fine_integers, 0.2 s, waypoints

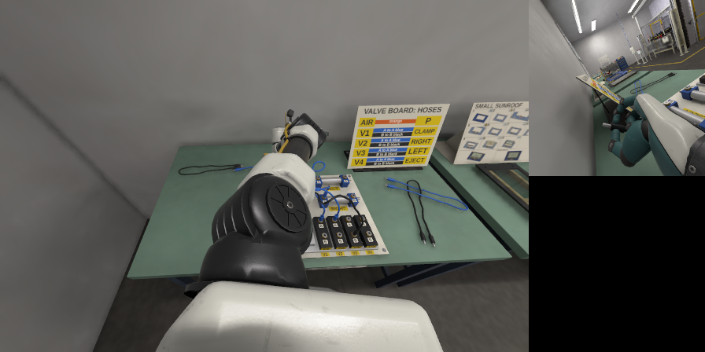R -214 -828 154, -60 -72 -36, -80 58 17, 2, tips 17 34 107, 24 56 109, 7 45 63, -10 43 56, -22 42 51. Base. Head -85 49. Camera -5 -85 680, 6 -65 -76, -100 -9 0
-21352,-82789,15393,9956,-16960,4544,209,1719,3350,10698,2368,5585,10913,656,4534,6293,-983,4295,5594,-2171,4192,5096,0,0,0,-14817,8530

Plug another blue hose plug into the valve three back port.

-21673,-83262,19229,9755,-15007,4483,0,1919,4850,9798,2168,4085,9813,655,4536,6240,-998,4317,5659,-2133,4191,5122,-12,-33,11,-14812,8529
